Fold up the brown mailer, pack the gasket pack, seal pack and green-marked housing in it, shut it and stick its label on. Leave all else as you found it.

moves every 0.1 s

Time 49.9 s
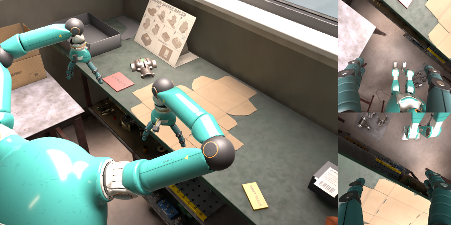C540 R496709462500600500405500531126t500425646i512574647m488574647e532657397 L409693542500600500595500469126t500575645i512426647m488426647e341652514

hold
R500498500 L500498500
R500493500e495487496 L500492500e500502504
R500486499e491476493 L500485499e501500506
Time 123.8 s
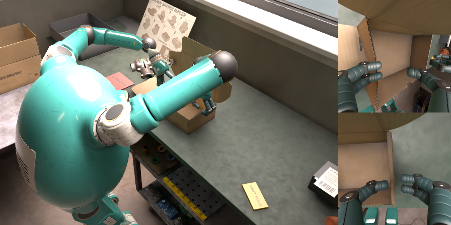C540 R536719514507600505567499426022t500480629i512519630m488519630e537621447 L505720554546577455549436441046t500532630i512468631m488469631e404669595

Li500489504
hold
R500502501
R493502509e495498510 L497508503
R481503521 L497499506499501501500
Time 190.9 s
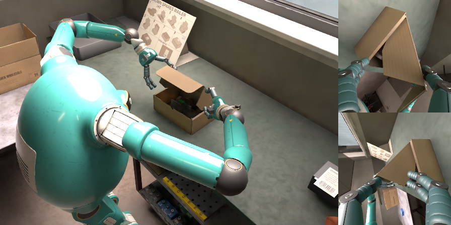C540 R541698503477536590507593465055t500463645i512536647m488535647e538662379 L494703556558567453579439511118t500567645i512437647m488427645e386662596

R529495471490510507500 L497491501486500532500t500496501m500510502
R534497470488513509500 L499491500486498533500t500496500
R536499470486514511500 L501491500487497533500
R537499470486514511500 L504491500489497533500t500496501
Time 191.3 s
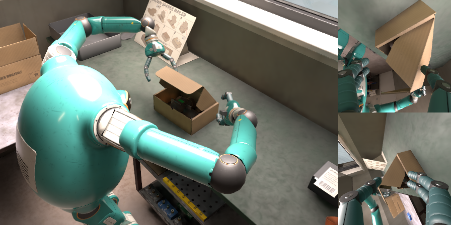C540 R555697490487549586487585449056t500463645i512536647m488535647e533650374 L493698556525575439597486522112t500566645i512437647m488436646e404660596

R537499469486514510500 L507491497492495532500t500496501
R537499469486514510500 L511492492498491531500t500496501
R537498469486514510500 L515493485506486529500
R538498469486514510500 L519494479513484528500
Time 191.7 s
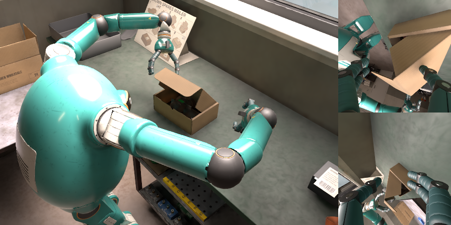C540 R572697476495565576463570439056t500463645i512536647m488535647e531644372 L497694553499578437589530535109t500563645i512437647m488436646e423655592

R537499470486514510500 L523497476516484526500
R537500470486515510500e506496509 L524500476518487522500
R538499470486515510500 L520505478522494514500t500499501
R533497474488512509500 L513508481522500506500
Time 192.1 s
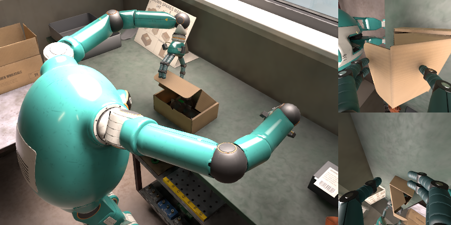C540 R588696462500578562440550437056t500463645i512536647m488535647e534642376 L506694544482589458568542560109t500563646i512437647m488436646e442646581

R517501485493507505500 L506507489514502501500
R505500496
Lt500499500
hold
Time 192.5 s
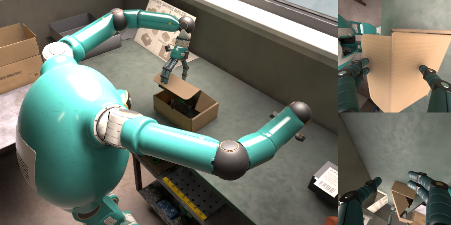C540 R592696458500582557434543438056t500463645i512536647m488535647e535643378 L507696542481594470569534564109t500563646i512437647m488436646e446643578

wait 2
Lt500501500i500501500
hold
R499500500
hold
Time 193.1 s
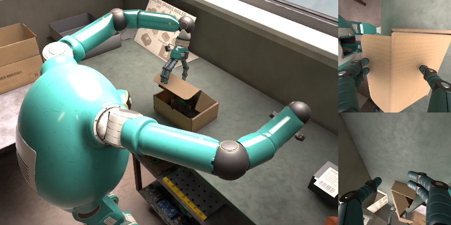C540 R592696458500582557434543438056t500463645i512536647m488535647e535643377 L507696542481593470569534564110t500564646i512437647m488436646e445643578

hold
R506504489501502496500t500501500i500498500m500498500 L500504499504500496500t500498500m500502500
R512508477502505492500t500510500i500490500m500490500 L499508498508500492500t500490500m500511500
R514510471503506490500t500512500i500488500m500488500 L499509498508500491500t500488500m500512500
